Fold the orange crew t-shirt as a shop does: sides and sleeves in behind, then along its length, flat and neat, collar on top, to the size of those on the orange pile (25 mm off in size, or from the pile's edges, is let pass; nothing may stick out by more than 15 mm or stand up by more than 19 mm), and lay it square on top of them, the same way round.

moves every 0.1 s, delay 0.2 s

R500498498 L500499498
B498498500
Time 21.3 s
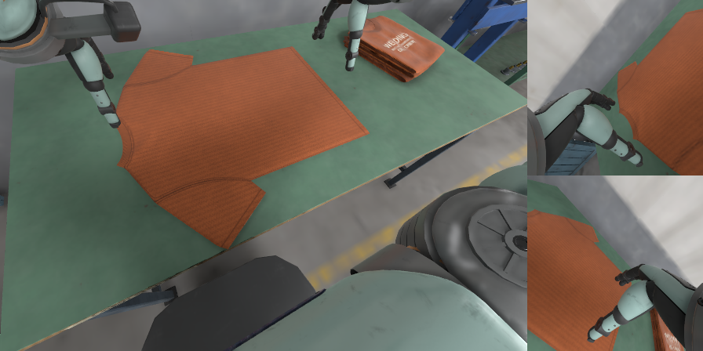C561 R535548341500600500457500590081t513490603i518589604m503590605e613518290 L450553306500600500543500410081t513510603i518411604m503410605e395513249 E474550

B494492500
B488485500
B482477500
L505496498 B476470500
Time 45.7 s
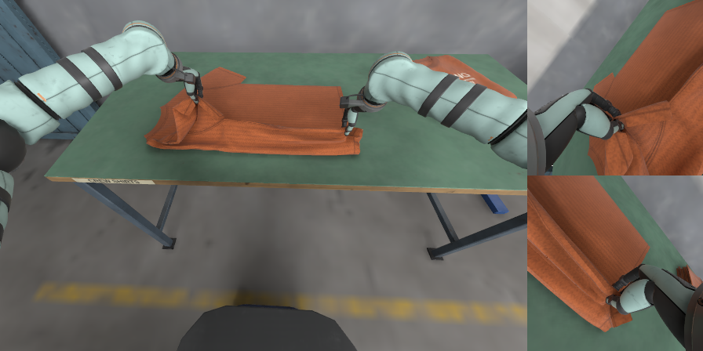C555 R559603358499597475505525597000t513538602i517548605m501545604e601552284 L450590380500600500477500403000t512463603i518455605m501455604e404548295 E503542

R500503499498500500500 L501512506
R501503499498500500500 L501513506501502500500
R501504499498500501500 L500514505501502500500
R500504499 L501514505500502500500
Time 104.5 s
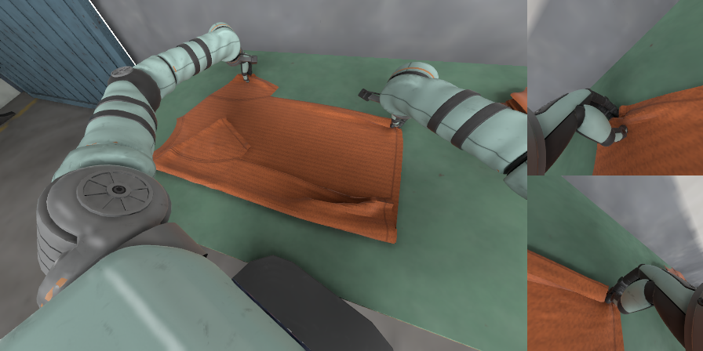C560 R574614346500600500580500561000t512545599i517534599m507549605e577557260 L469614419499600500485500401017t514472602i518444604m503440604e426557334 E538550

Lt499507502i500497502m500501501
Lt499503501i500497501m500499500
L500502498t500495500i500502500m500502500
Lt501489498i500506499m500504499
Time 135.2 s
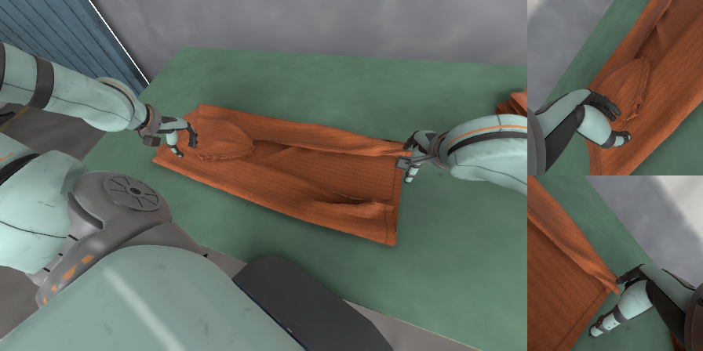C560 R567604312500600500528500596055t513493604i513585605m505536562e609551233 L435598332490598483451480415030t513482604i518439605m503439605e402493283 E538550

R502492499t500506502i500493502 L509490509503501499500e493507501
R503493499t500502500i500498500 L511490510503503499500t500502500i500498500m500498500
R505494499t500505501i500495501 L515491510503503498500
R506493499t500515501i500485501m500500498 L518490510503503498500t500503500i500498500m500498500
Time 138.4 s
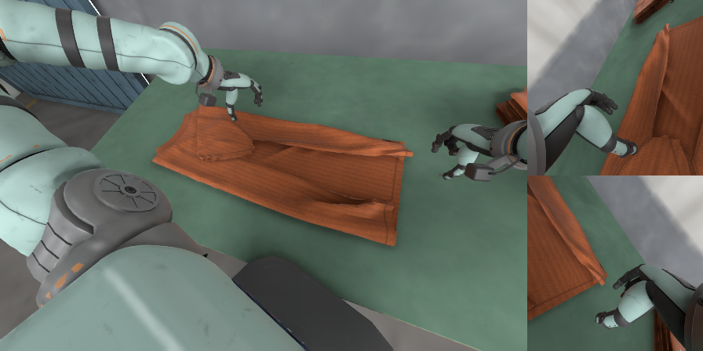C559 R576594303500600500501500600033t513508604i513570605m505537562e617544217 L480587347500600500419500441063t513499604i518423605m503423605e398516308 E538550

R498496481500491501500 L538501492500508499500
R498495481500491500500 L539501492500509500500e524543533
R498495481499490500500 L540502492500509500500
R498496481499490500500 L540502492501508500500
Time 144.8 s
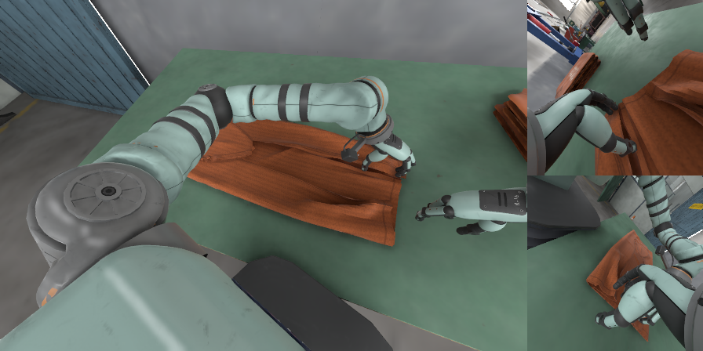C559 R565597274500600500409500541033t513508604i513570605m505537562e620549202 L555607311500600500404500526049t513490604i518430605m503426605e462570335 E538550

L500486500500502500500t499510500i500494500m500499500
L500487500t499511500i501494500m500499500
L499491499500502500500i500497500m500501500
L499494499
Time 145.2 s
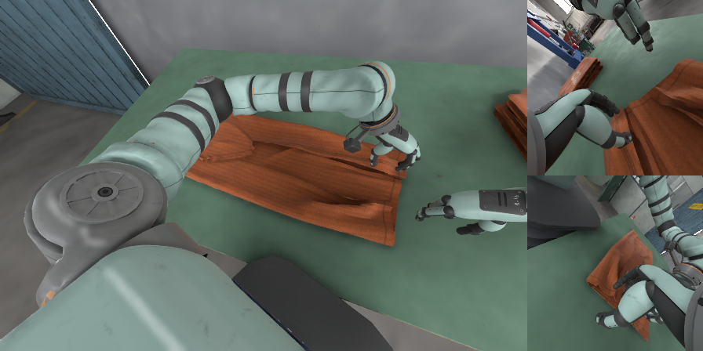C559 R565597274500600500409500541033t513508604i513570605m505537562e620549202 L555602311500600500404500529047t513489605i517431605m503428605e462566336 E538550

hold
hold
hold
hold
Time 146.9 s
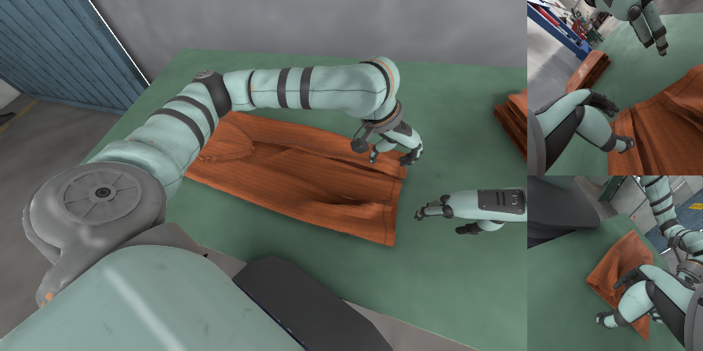C559 R564597274500600500409500541033t513508604i513570605m505537562e620549203 L556601311499600499401499510046t513489604i517431605m503431605e463565336 E538550

L505499501500482501500
L505499501499483501500m500501500
L505499501499483501500m500501500
L505499502500483501500t500499499i500501500m500502500
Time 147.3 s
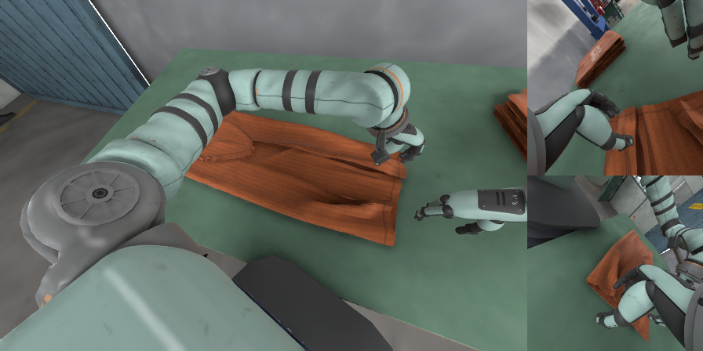C559 R564597274500600500409500541033t513508604i513570605m505537562e620549203 L558601312498600498401497483043t513489605i517433605m503432605e467563336 E538550

L505500502500483501500t500496499i500503500
L505500501500483501500t500498499i500502500
L506499501500483501500t500496500i500502500m500501500
L505500502500483501500t500500501
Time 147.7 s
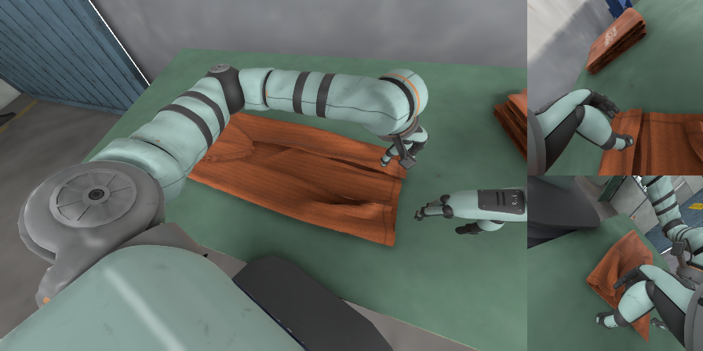C559 R564597274500600500409500541033t513508604i513570605m505537562e620549203 L560602313496600496409495458040t513487604i517434605m503434605e473562335 E538550

L505500501500483501500t500500501m500501500
L504500501500482501500t500501500
L503500501500483501500t500499500m500501500
L503500501500483501500t500498499
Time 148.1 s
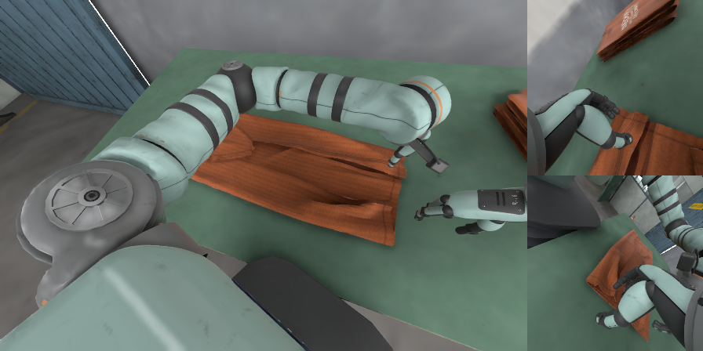C559 R564597274500600500409500541033t513508604i513570605m505537562e620549203 L563602314496600495423494436038t513486605i517435605m503435605e480560333 E538550

L502500500500483501500t500499500i500501500m500502500
L501500500500484501500m500501500
L500502499500489501500
L500504499500495500500
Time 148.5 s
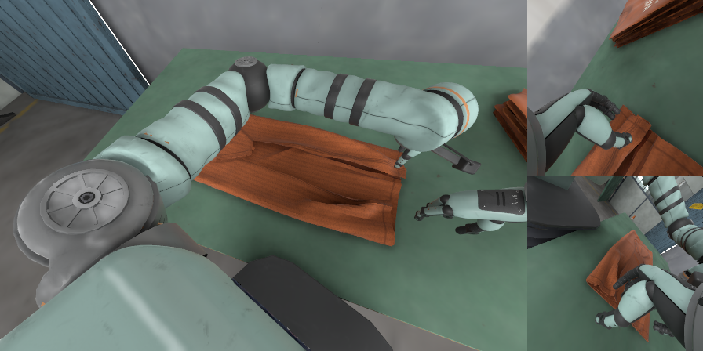C559 R564597274500600500409500541033t513508604i513570605m505537562e620549203 L564603314496600494443492418036t513485605i517436605m503436605e486558330 E538550

L499505499500498500500
L499507499500498500500
L499509500
L499509500500499500500
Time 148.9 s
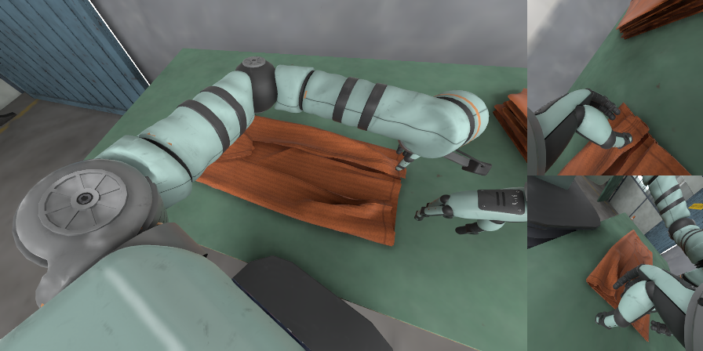C559 R564597274500600500409500541033t513508604i513570605m505537562e620549203 L565606314495600493450491414036t513485605i517436605m503437605e487559329 E538550

L499508499500498500500
L499507499500498500500
L499505499500498500500
L499503499
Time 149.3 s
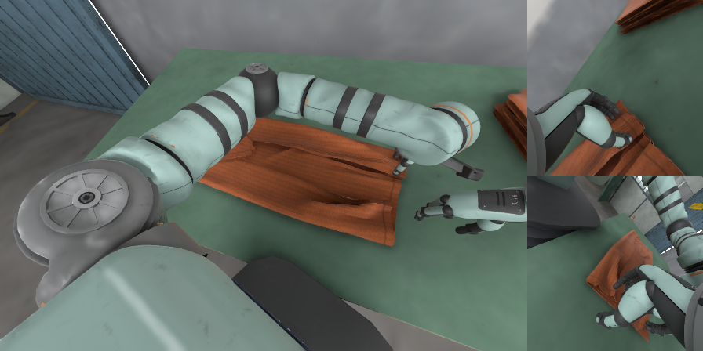C559 R564597274500600500409500541033t513508604i513570605m505537562e620549203 L565610314495600493452491413036t513485605i517436605m503437605e488561329 E538550

L499500500500499499500
L499499500t500498500i500502500m500502500
Lt500495499i500503500
Lt501489498i500506499m500503499
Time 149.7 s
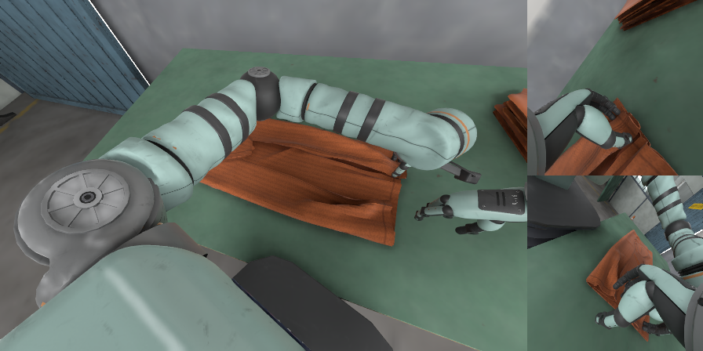C559 R564597274500600500409500541033t513508604i513570605m505537562e620549203 L565612314496600493454492412036t513485605i517436605m503437605e488562328 E538550

Lt501485497i500509498m500505499
L498498499501500500500i500508498
Lt500491498i500506499m500504499
Lt500494499i500505500m500504500
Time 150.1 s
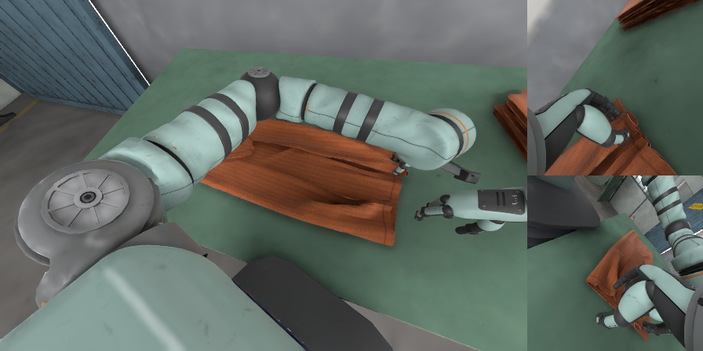C559 R564597274500600500409500541033t513508604i513570605m505537562e620549203 L565612314496600493454492412016t514472602i517445604m503442604e488562328 E538550

L499499500
Lt500496499i500504499m500504500
L499499499501500499500t500496499i500504499m500504499
Lt500496499i500504499m500504499
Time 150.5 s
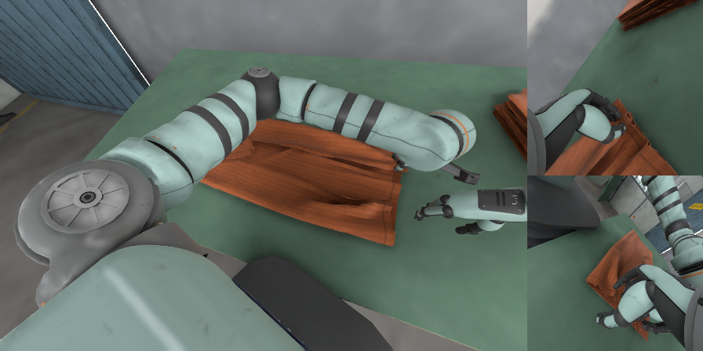C559 R564597274500600500409500541033t513508604i513570605m505537562e620549203 L565612314496600493454492412008t513467602i517449604m504445604e488562328 E538550

hold
Lt501496499i500504499m500502500
hold
L499499500501500500500t501495499i500504499m500502500
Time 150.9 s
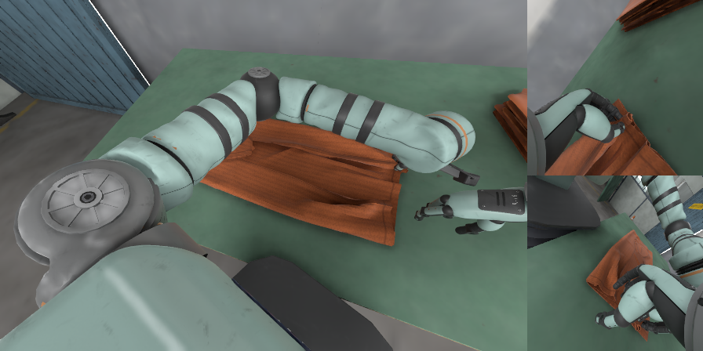C559 R564597274500600500409500541033t513508604i513570605m505537562e620549203 L565612314497600494454493412003t513466602i517451603m504449604e488562328 E538550

hold
Li500504499m500502500
Lt501494498i500505499m500502500
L499499499500500499500
Lm500502500
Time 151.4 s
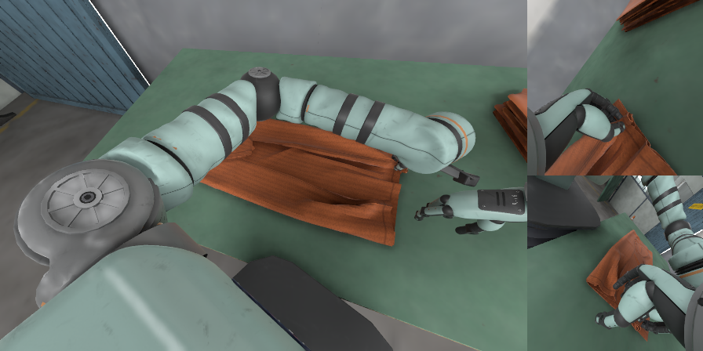C559 R564597274500600500409500541033t513508604i513570605m505537562e620549203 L565612314497600495454494411002t513465602i518451604m504450604e488562328 E538550

Li499506498m500503499
Lt501493498
hold
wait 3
L499498501
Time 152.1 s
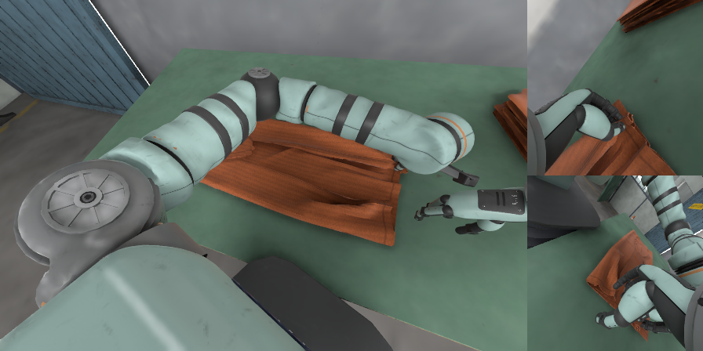C559 R564597274500600500409500541033t513508604i513570605m505537562e620549203 L565612314497600495454495411002t513465603i517451604m503451604e488562328 E538550

L499496502501501500500
L500493503
L501491504
L501489505t501493497
L501488507500501500500m500503499
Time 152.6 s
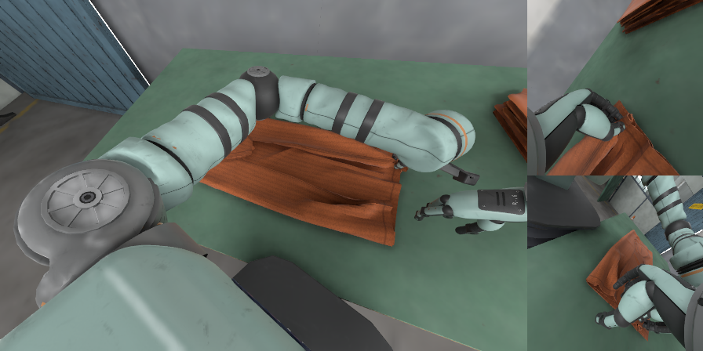C559 R564597274500600500409500541033t513508604i513570605m505537562e620549203 L566610315497600496453495412001t513465603i517451604m503451604e488561329 E538550

L502487508
L502487508
L502487509
L503487510500501500500
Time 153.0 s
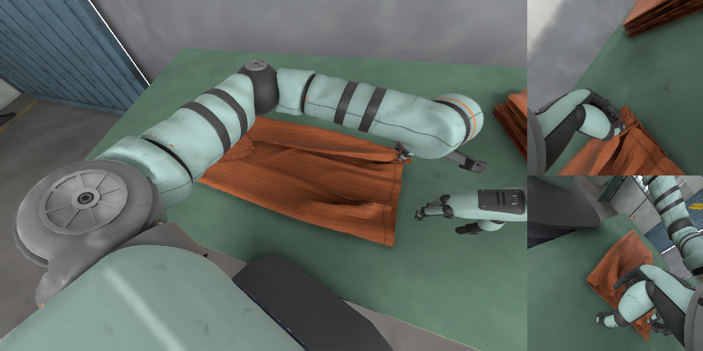C559 R564597274500600500409500541033t513508604i513570605m505537562e620549203 L567605318497600496452495412001t513465602i517451604m503451604e487558329 E538550

L503488510
L502490509
L502493509i500506498
L502495509500501499500
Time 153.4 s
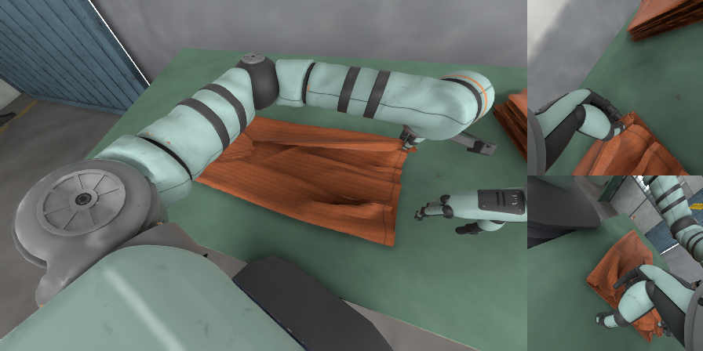C559 R564597274500600500409500541033t513508604i513570605m505537562e620549203 L568600323497600496451495413001t513465602i517452604m503452604e487556330 E538550

L502497509
L503498509500501500500
L503499510
L503500511
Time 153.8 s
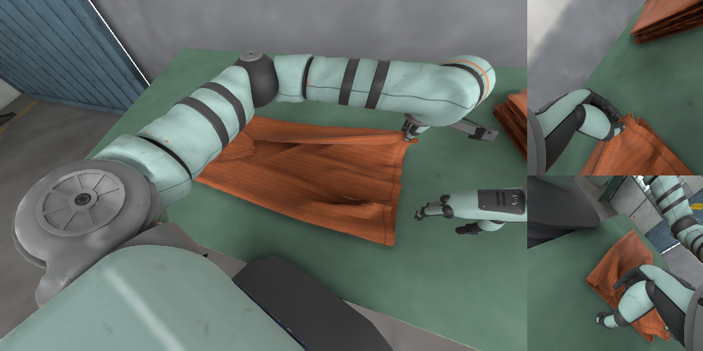C559 R564597274500600500409500541033t513508604i513570605m505537562e620549203 L570599327497600496451495413001t513465602i517452604m503452604e487556330 E538550

L503501512500500500500
L504501512
L504501512500501500500
L504501512
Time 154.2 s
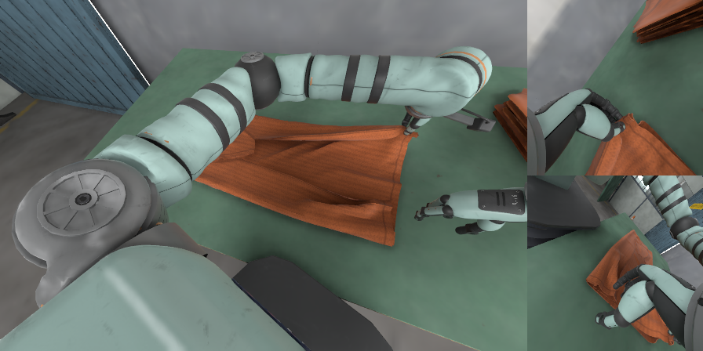C559 R564597274500600500409500541033t513508604i513570605m505537562e620549203 L572600333497600495450494413001t513465602i517452604m503452604e488556330 E538550

L504501512499501500500
L504501512
L503501512
L503501511
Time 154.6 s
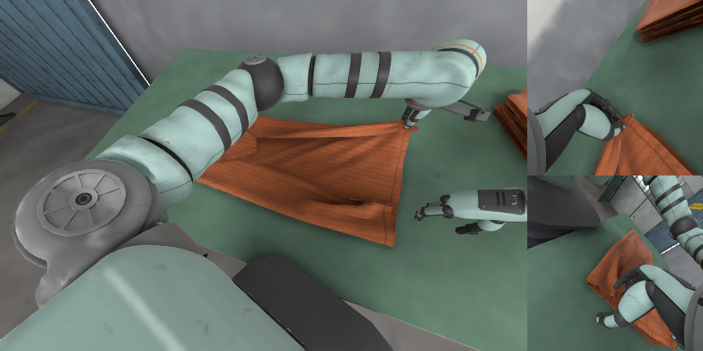C559 R564597274500600500409500541033t513508604i513570605m505537562e620549203 L574602338496600494449493414001t513465603i517452604m503452604e489557329 E538550

L503500510i500506498
L503500509500501500500
L502500507
L501500505
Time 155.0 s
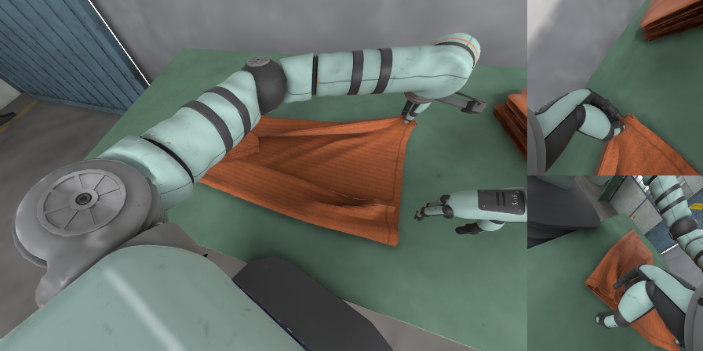C559 R564597274500600500409500541033t513508604i513570605m505537562e620549203 L576603343496600494449493414001t513465603i517452604m503452604e490557328 E538550

L500499504500500500500
L500499502499500500500
hold
hold
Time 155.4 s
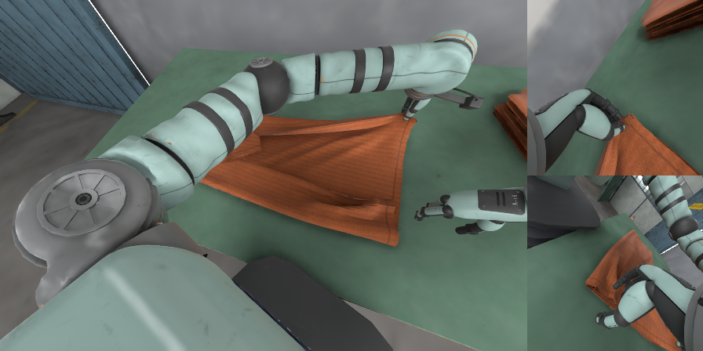C559 R564597274500600500409500541033t513508604i513570605m505537562e620549203 L577603345495600494448492415001t513465603i517452604m503452604e491558327 E538550

hold
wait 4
L498498499501501500500
L498498498502501499500
L498498496502501498500
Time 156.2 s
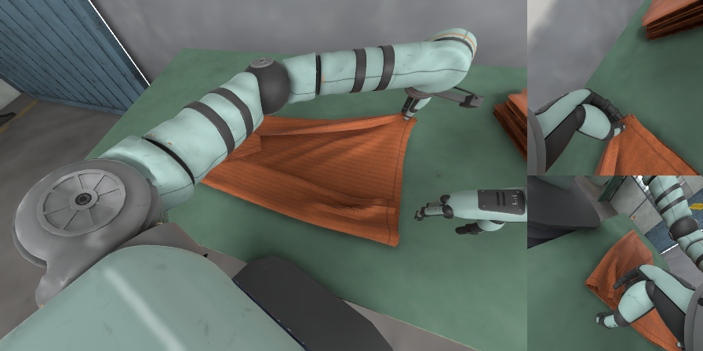C559 R564597274500600500409500541033t513508604i513570605m505537562e620549203 L577603345495600494448492415001t513465603i517452604m503452604e491558327 E538550

L497498495
L496498494502501499500
L496498493502501499500
L496498492502501499500
